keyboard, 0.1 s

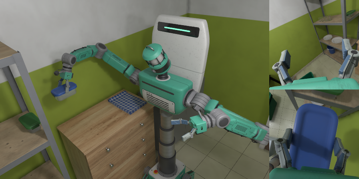R -561 716 1229, -34 88 -33, -70 -1 71, 97. L 135 683 721, -97 7 -22, -21 15 97, 116. Base. Camera 2128, -4 52 85, 100 9 0

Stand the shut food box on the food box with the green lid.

R> x9 B 16 0 0.0
